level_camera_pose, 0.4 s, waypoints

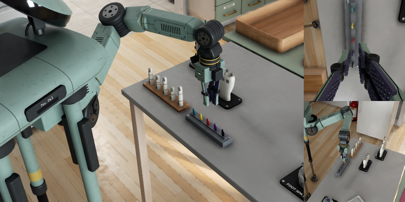R 127 898 1226, 0 100 0, 82 0 57, 15. Base. Camera 1034, -4 59 81, 100 7 0
R532725557500600500582500557015 B500500500

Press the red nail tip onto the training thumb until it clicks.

R532743555
